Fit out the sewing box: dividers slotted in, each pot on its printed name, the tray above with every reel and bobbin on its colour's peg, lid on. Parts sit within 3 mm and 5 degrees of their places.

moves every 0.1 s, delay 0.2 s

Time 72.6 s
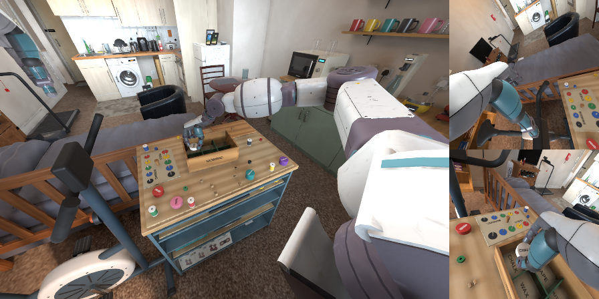C540 R458623398492598481411501545024t522527653i523588654m509556579e592542366 L375534356499600500573501432119t522514652i530370654m506370654e375550248

hold
hold
hold
hold
hold
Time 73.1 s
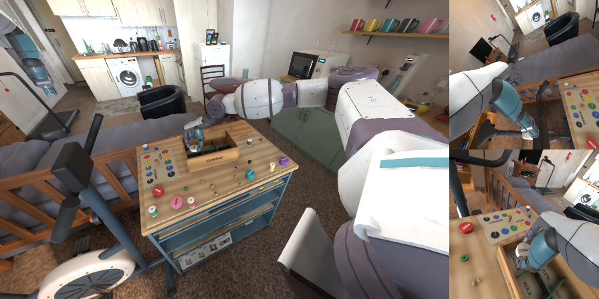C540 R458624397492598481411502545024t522527653i523588654m509556579e593542365 L375535356499600500573501432119t522514652i530370654m506370654e375550248

R500507500
R500515500
R501523500
R501527500499500501500
R500530500
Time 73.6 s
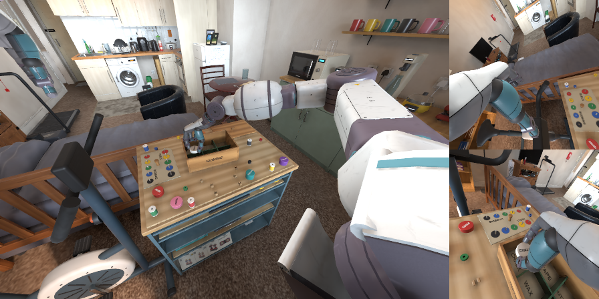C540 R458627397492598481411502545024t522527653i523588654m509556579e592543366 L375535356499600500573501432119t522514652i530370654m506370654e375550248

R500529500500500500500e493503503
R500526500
R500522500
R500517499 L500500500
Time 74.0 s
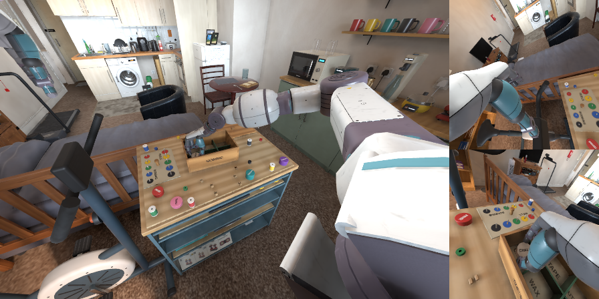C540 R458639397492598480411502545024t522527653i523588654m509556579e589546367 L375535356499600500573501432119t522514652i530370654m506370654e375550248

R500511500
R500508500
R500508500t502511499i500490499
R500505500
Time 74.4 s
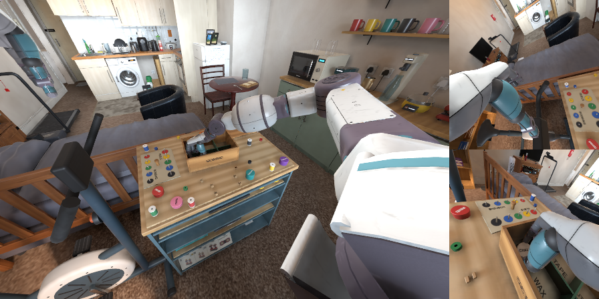C540 R458646397492598480411502545024t521527653i523588654m509556579e587547368 L375535356499600500573501432119t522514652i530370654m506370654e375550248

hold
hold
hold
hold
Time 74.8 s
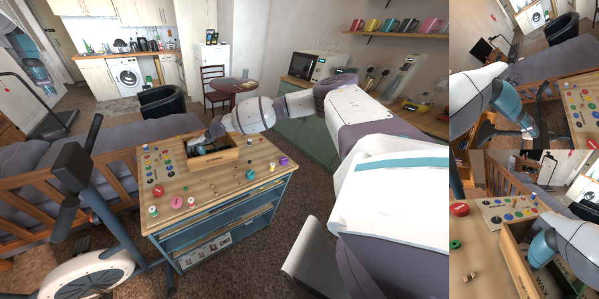C540 R458649397492598480411502545024t522528653i522588655m509556579e587548368 L375535356499600500573501432119t522514652i530370654m506370654e375550248

R501500501
hold
Rt501507498i501492498
Rt500502500i500497500
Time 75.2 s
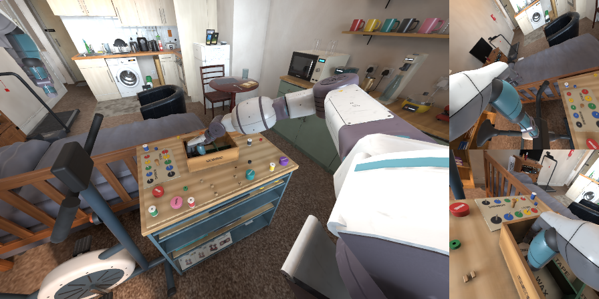C540 R458648397492598480411502545024t522528653i522589655m509556579e587548368 L375535356499600500573501432119t522514652i530370654m506370654e375550248

Rt500499500i500501500
hold
Ri500501500
Rt500499500i500501500
